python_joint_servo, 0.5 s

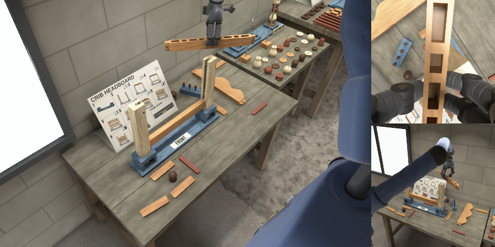R joints 128 32 -129 77 -78 35 -22, 903 -343 1152, 3 5 -100, -87 49 0, 18, tips 0 -20 175, 15 20 177, -15 20 177. Torso joints 638. Base. Camera 8 436 1889, 55 -40 -74, -58 -81 1
arm.servo_j([2.235, 0.559, -2.256, 1.336, -1.354, 0.618, -0.390])
arm.gripper.move(0.018)
arm.move_thumb(0.000, -0.020, 0.175)
arm.move_index(0.015, 0.020, 0.177)
arm.move_middle(-0.015, 0.020, 0.177)
torso.move(0.638)
base.move(0.000, 0.000, 0.000)

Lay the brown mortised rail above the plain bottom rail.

arm.servo_j([2.288, 0.453, -2.231, 1.414, -1.310, 0.699, -0.443])
arm.gripper.move(0.003)
arm.move_thumb(0.000, 0.004, 0.164)
arm.move_index(0.015, 0.000, 0.169)
arm.move_middle(-0.015, 0.001, 0.170)
